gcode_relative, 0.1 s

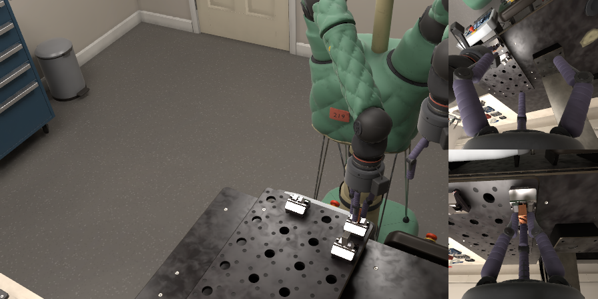R 606 169 73, 17 0 -99, -49 87 -9, 17. L 620 311 298, 0 0 -100, 0 100 0, 102. Camera 1416 404 1024, -60 -45 -66, -52 85 -10

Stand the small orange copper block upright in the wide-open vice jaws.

T1 G91 G1 X0.0 Y0.0 Z0.0 A0.0 B0.0 C0.0 S0.0
